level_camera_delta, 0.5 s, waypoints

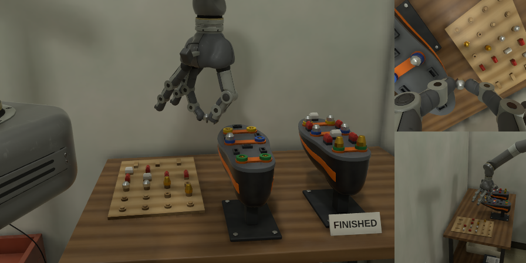R 14 223 856, -5 100 4, -84 -7 54, 13, tips 0 -19 176, 30 111 168, 0 17 179, -30 110 168. Base. Camera 427, -1 30 95, 100 3 0

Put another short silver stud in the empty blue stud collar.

R578492453499405499487t500504499i500500500m500494498r500500500 B500500500
